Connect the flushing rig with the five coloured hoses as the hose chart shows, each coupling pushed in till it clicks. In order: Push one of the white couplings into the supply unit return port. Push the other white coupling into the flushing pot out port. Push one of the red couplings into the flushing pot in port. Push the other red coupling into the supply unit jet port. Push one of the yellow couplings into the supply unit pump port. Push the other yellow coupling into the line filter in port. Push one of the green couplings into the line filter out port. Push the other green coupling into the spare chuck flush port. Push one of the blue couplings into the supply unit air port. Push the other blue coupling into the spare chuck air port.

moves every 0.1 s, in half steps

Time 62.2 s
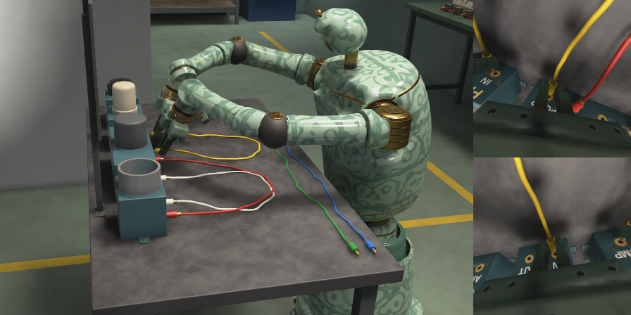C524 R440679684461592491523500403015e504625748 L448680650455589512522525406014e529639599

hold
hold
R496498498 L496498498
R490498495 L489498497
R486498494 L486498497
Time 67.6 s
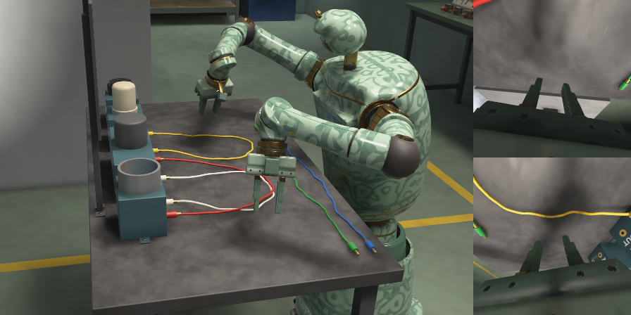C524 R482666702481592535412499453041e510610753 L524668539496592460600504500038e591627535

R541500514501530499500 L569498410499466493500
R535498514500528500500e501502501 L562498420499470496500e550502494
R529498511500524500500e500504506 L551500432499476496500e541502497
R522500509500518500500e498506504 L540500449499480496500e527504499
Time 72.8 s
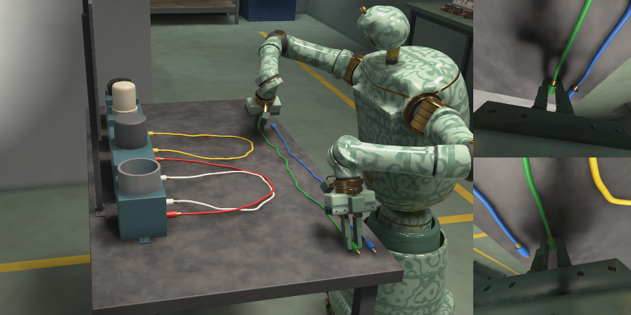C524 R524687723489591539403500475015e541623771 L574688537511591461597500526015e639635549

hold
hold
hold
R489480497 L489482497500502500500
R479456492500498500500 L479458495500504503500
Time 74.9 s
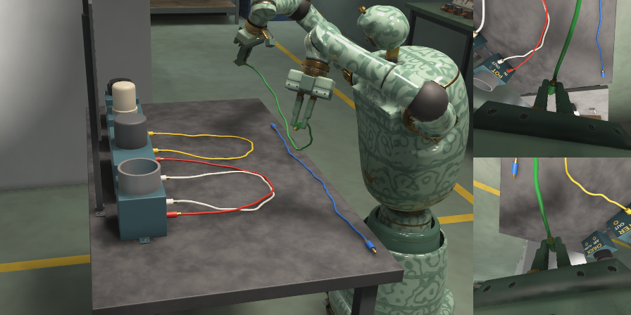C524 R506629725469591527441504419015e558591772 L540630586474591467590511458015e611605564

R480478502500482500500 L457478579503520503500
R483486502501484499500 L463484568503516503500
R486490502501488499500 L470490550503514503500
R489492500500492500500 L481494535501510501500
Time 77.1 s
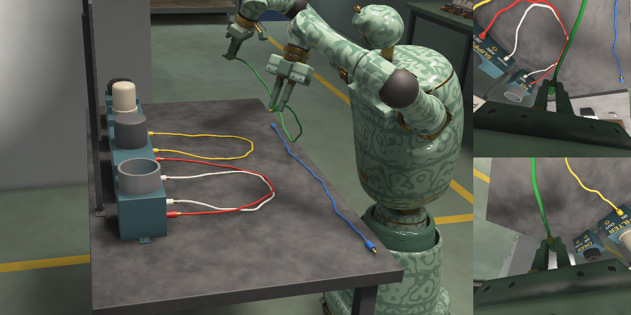C524 R498626728467591524451505413015e555590775 L528627604468591472584513447015e597601575

B514484500
B516481500
B517479501
B519478501
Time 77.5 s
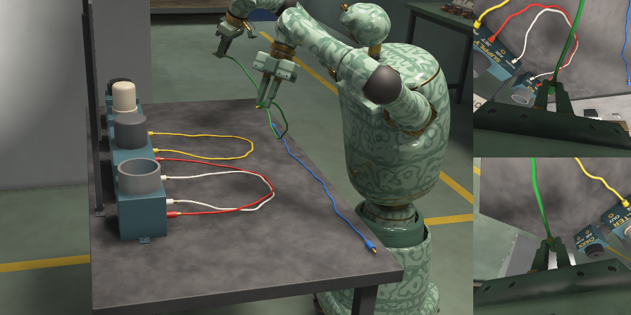C524 R489626735466591524451505413015e546590781 L519627611469591472584513447015e589601581

B520476500
B521475500
B522475500
B522475500
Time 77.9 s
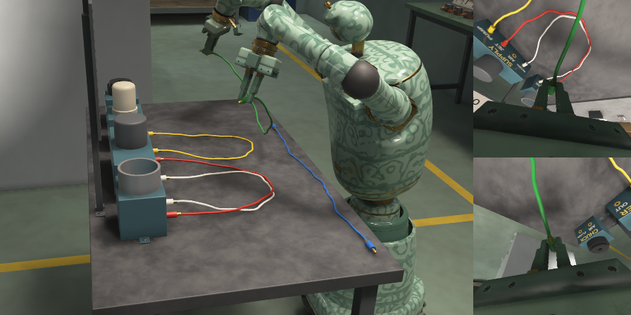C524 R477626743467591524451505413015e535590789 L507627619469591472584513447015e578601589

B521474500
B521475501
B520476501
B519477500
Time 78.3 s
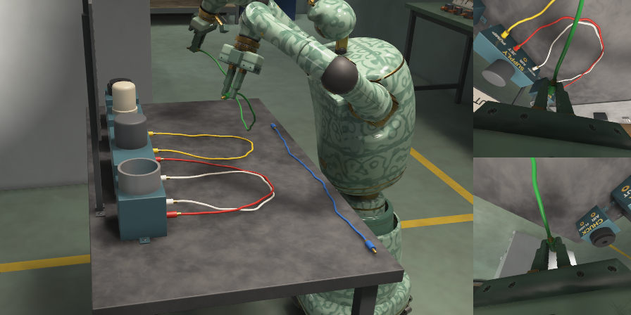C524 R466626751467591523451505413015e523590797 L496627627469591472584513447015e567601597

B518479500
B516481500
B514483500
B513485500
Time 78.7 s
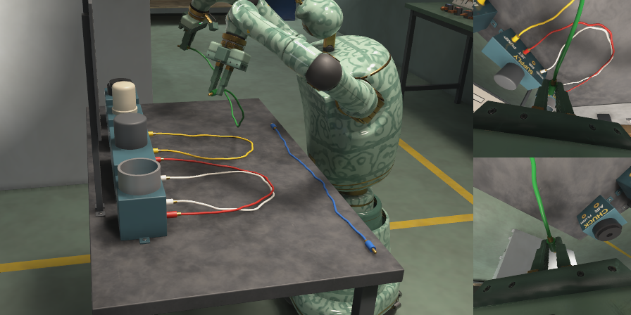C524 R457626757466591523451505413015e514590804 L488627633469591472584513447015e558601604

B510489500
B507492500
B504494500
hold
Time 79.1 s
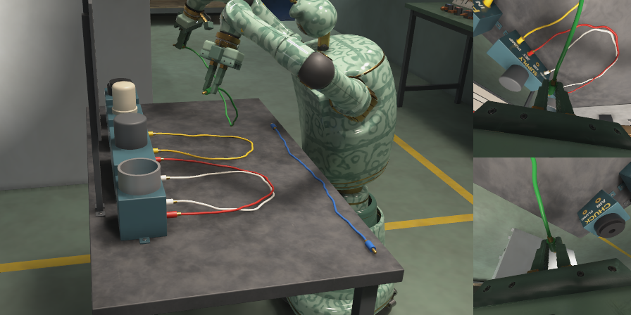C524 R454626760466591523451505413015e510590807 L484627636469591472584513447015e554601607

hold
hold
hold
hold
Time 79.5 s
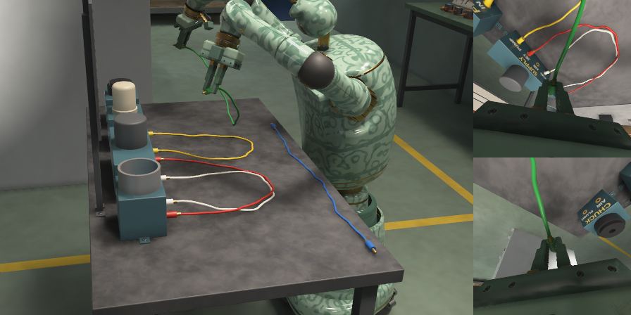C524 R454626760466591524451505413015e510590807 L484627636469591472584513447015e553601607

hold
hold
hold
hold
hold
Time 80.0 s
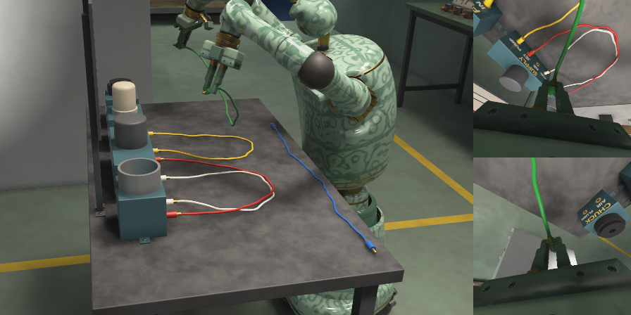C524 R454626760466591524451505413015e510590807 L484627636469591472584513447015e553601607

hold
hold
R500500500500492500500 L494500525501508501500
R499502499500484500500 L486504552501516501500
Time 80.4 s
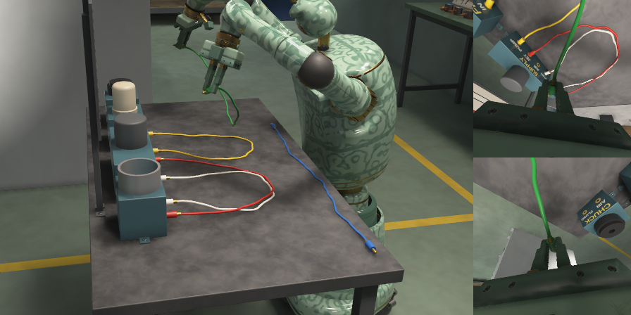C524 R454626760466591523453505412015e510591807 L484627638468591473583513445015e553601608

R497510497501476499500 L477510580503524503500
R496516496501472499500 L468514597504530504500
R492522494500470500500 L463522601504532504500
R489530491500470500500 L461530598504532504500
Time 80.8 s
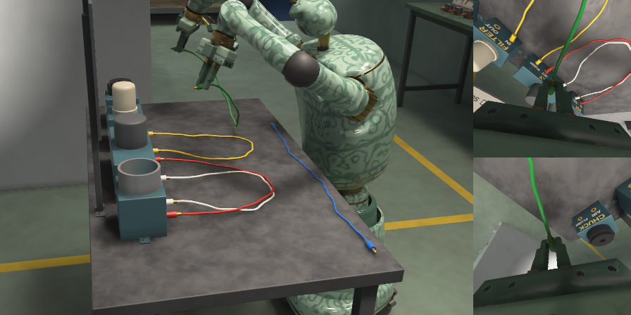C524 R453629759462591517472506404015e510593811 L477631657461590482570516430015e543603615

R486538488501470499500 L459538597504532504500e445534538
R483542488501470499500 L458542592504530504500e445544538
R482548487500472500500e493518510 L454548588506530503500e449542540
R481554488500474500500e483534511 L453552584506528503500e455542540
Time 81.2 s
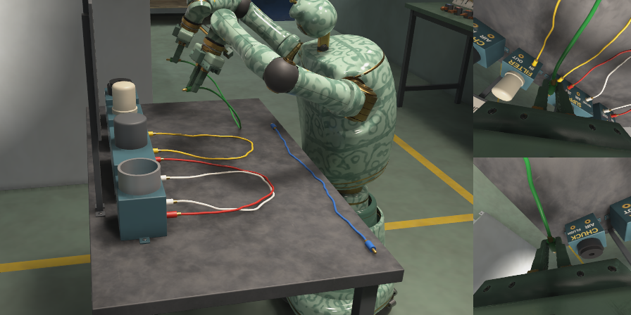C524 R449639756460591509494507400015e507599813 L468640677457590493552519417015e532610624

R478558485500476500500 L451558577506526503500
R472566482500478500500 L449566571506524503500
R468572478501480501500 L446572559504522504500
R465576475501482501500 L445574549504518504500
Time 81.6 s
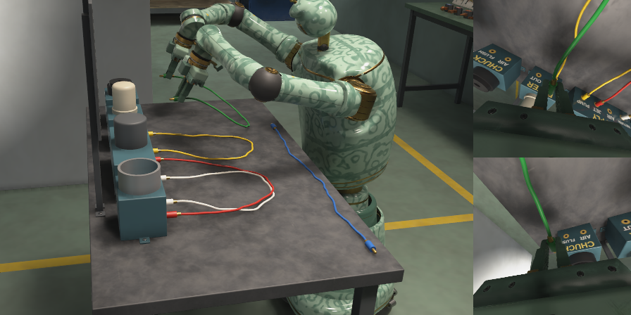C524 R442654752459591503510508401015e501608813 L457654693455589504536522409015e523621634

R464580474500484500500 L444578540503516503500
R463584472500488500500 L444582534503514503500
R465576475499490501500 L450576526503510503500
R471562478499492501500 L460562519501508501500
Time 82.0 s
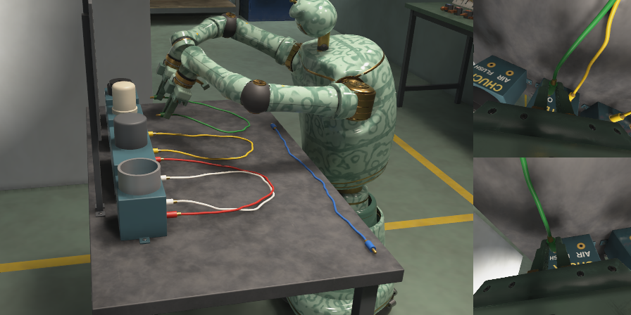C524 R434671747459591500520509402015e495617808 L445672700455589510526524407015e518632642

R478546485499494501500 L471546513501506501500e491540525
R485532490500496503500 L477534508501504501500
R493516493 L487518501
R499504499500500500500
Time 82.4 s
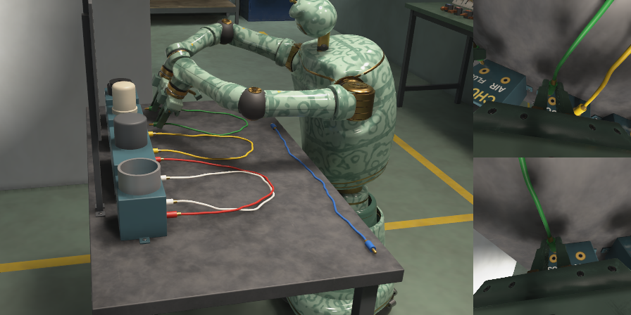C524 R430679744458591498523509403015e493622805 L440680702455589513523525406015e517638647

L503498500
hold
hold
hold
L501498499
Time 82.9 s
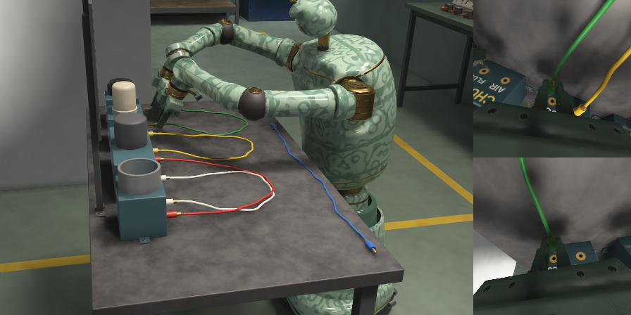C524 R430679744459591498523509403015e493622805 L440680702455589512523525406015e517638646

L499498499
hold
hold
hold
R490496501 L496500490
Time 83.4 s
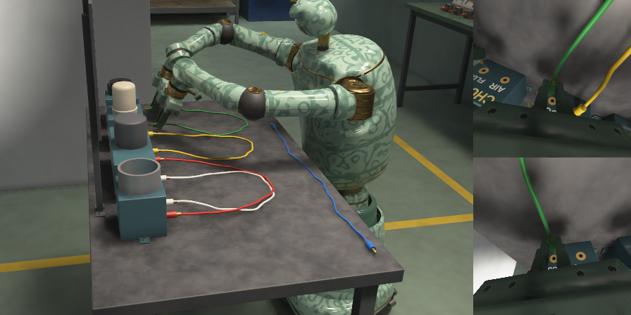C524 R430679744459591498523509403015e493622805 L439680702455589512523525406015e517638647

R479494504 L491502481500500497500
R476496504 L488502481
R482498504 L489500488
L494498494
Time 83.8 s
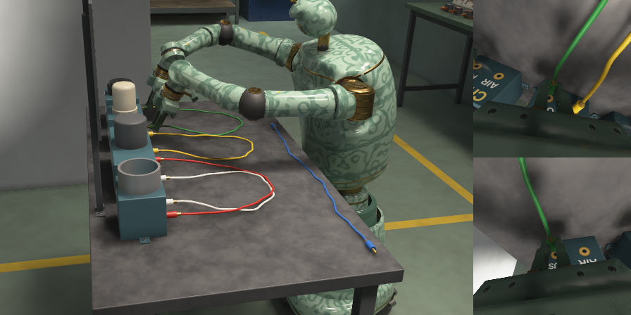C524 R425679745459591498523508403015e492622803 L437680699457589513523525406015e517638647

hold
hold
hold
R496498498 L496498498
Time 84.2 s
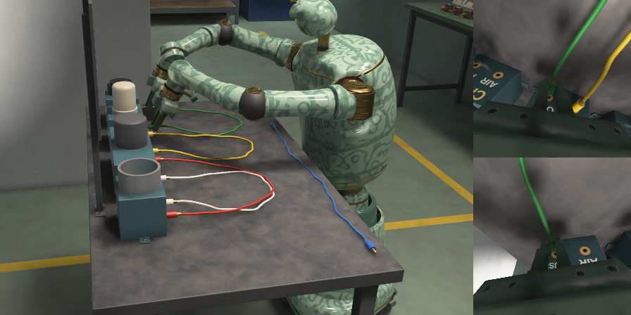C524 R425679745459591498523509403015e492622803 L436680698456589512523525406015e517638647

R490498495 L489498497
R486498494 L486498497
R483498497 L485498495
R483498497 L483496497
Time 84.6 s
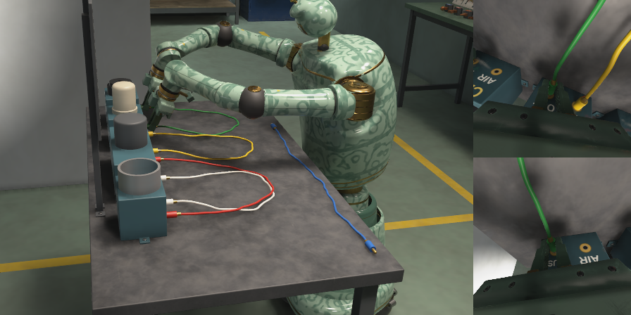C524 R422679745459591498523508403015e491623801 L434680698457589513524525406015e516638649

R478498494 L479498495
R472498494 L472498494
R471498492 L469498494
R471498492 L469498494
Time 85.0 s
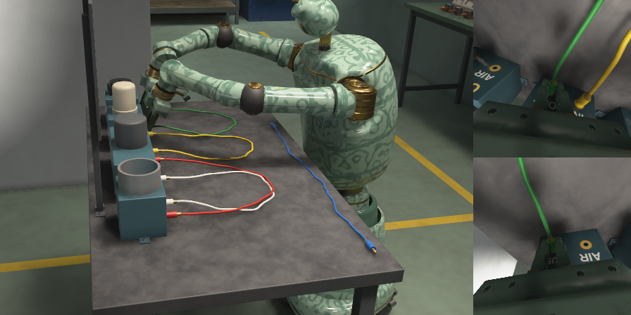C524 R420679744461592499523508403015e490624797 L431680697459590513524524406015e516638655

R479498495
hold
hold
R492498497 L492498500
R503498500 L501498501
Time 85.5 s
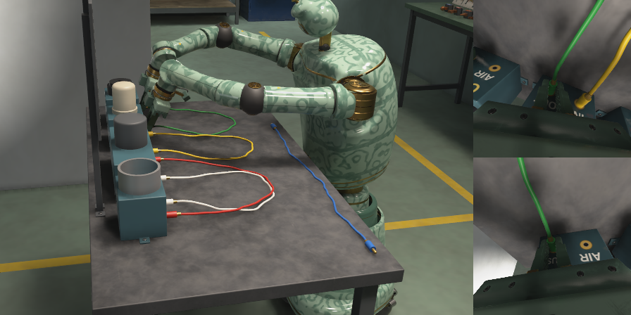C524 R420679744461592499523509403015e490623797 L431680697458590512524524406015e516638654

R504498502 L504498502
hold
hold
hold
hold
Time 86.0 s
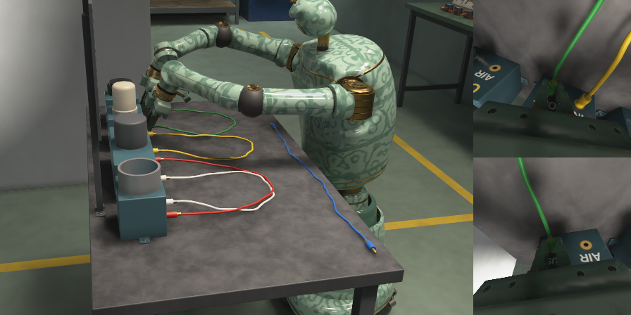C524 R420679744459591498523508403015e491623799 L431680697456589512523525406015e516638651

R503496500 L504496502
R506496500 L506496503
hold
hold
R503496500 L504496502
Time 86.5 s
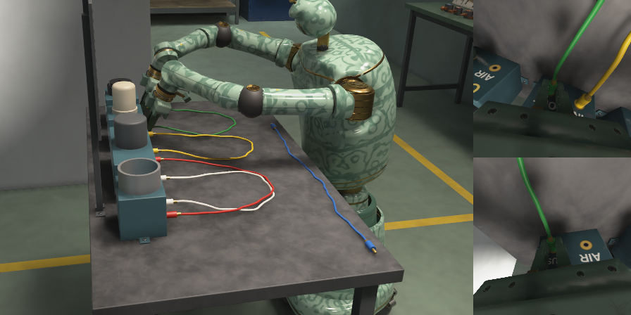C524 R420679744459591498523509403015e491623799 L431680697456589512523525406015e516638651

R501496499500500500523 L501496501500502500523
R500496500
hold
hold
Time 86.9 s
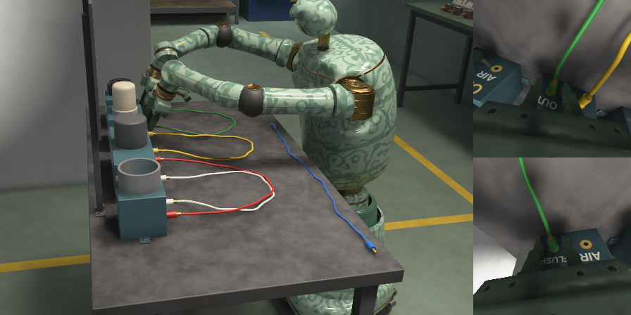C524 R420679744459591498523509403038e491623799 L431680697456589513523524406038e516638652

R503494500 L501494499
R511476503 L508474500
R522454506500502500500 L521454499500496500500
R536442515500512500500 L540442481499490501500
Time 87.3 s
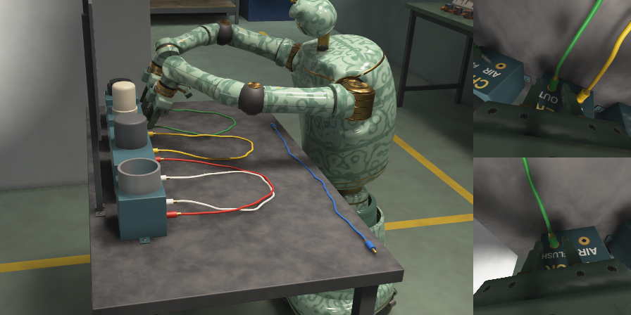C524 R422674745459591498523509403038e492620800 L433675697456589512524525406038e516635650

R547444524500524500500 L558444459497482500500
R550464527500530500500 L567464437496472498500e523474426
R549486531497534500500 L571488424494466497500e530488419
R547498532497536500500 L574500419494464497500
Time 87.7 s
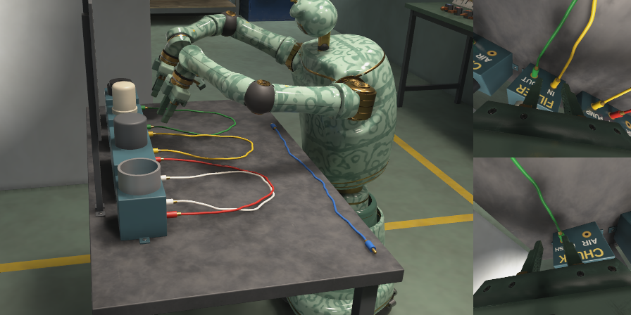C524 R432666750459591506502507400038e496614806 L446667685455589501541522411038e521629634

R547500532499536499500 L576502417494464494500
R549498531499536499500 L577500416494464494500
R549498531500536500500 L577500416496464496500
R549500531500536500500 L576500417496464496500
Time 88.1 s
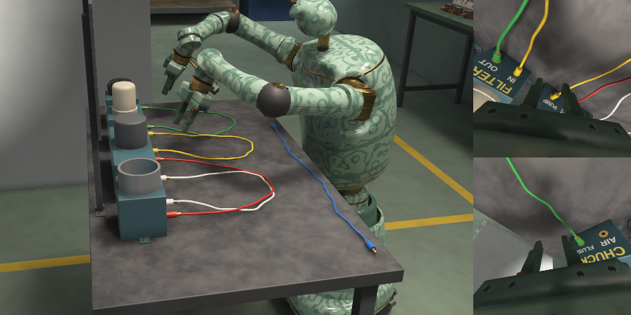C524 R442666757461591515476506403038e499612811 L463668667458590487563518425038e530626618

R552500531497536500500 L576500417494464494500
R552500531497536500500 L579500417494464494500e548490449
R550500532500536500500 L580500419496464493500e551492452
R549500531500536500500 L579500417496464493500e554490455
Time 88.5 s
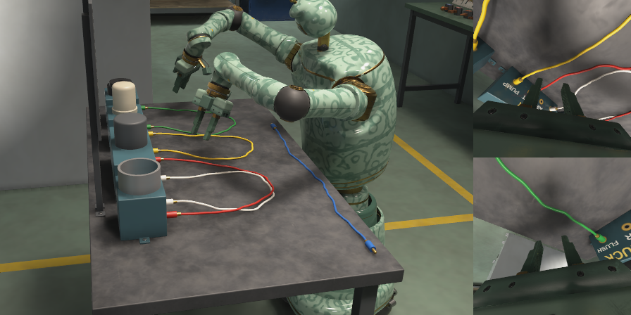C524 R453666763466591523451504413038e502610816 L479668649466591474581514443038e541623606

R550500530499536501500 L579500420496462493500e556492455
R552500531499536501500 L579502420496462493500
R552500531500536500500 L580500419497464494500
R550498530500536500500 L580500419497464494500
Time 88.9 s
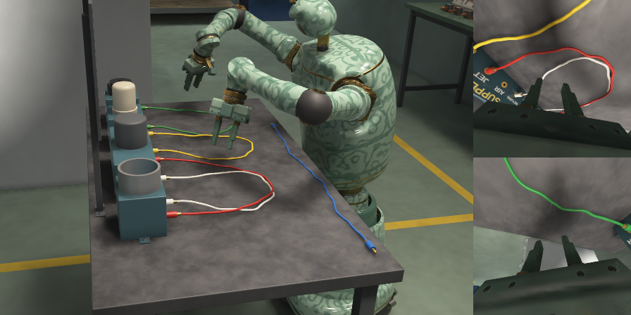C524 R464666770472591531430502429038e505610820 L496668632478591465594510467038e555622596

R552500528500536500500 L580500421497464491500
R550500530499536501500 L578500423497464491500
R550500530499536501503 L580500421499464493503
R553500530500534500500 L580498421499462493500e581496478
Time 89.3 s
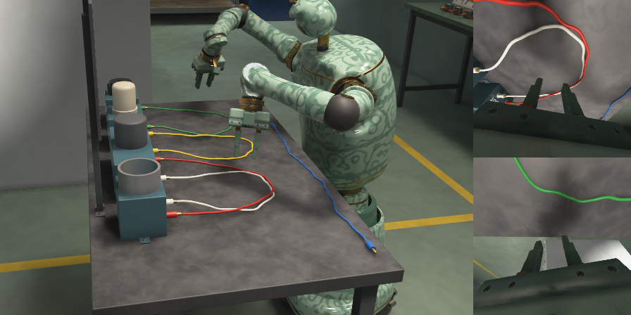C524 R475667776480591536413501450039e508610825 L513668615492592460600505493040e571623589

R552500528500534500500 L577498424499464493500e578494484
R543500525500532500500 L570500434497468494500e570506486
R538500522500526500500 L560500444499472496500e557516490
R529500516500520500500 L544500456500480494500e540510495
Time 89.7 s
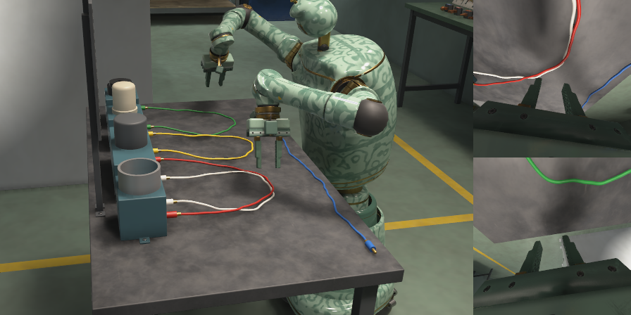C524 R484667781488591539404500471041e511611829 L528668600505592460599502516041e587624586

R519498512500514500500 L532500470499486496500
R511498506500508500500 L517498483499492499500
hold
hold
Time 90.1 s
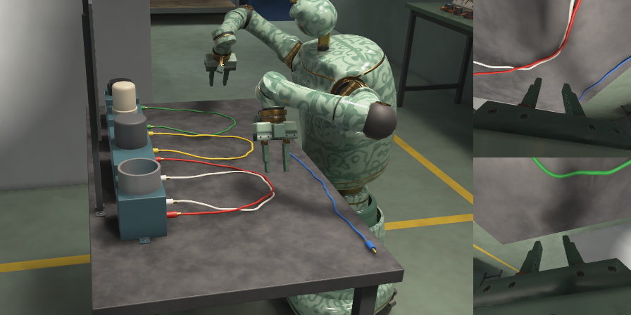C524 R487667783491591540403500478041e512612830 L532668596509591461597500523041e591625585

hold
hold
hold
R499500501 L500500500
R497500500 L499500499
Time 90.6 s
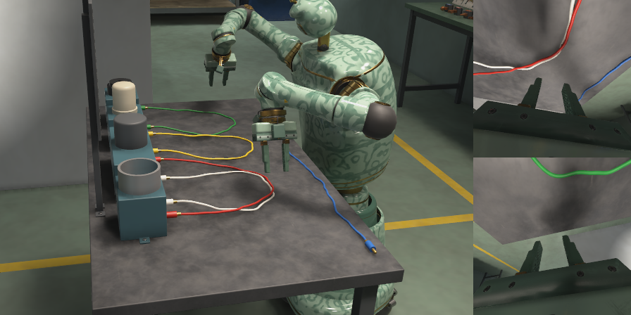C524 R487667783491591540403500478041e512612830 L532668596509591460597500523041e591625585

hold
hold
hold
B499501500
B497506500
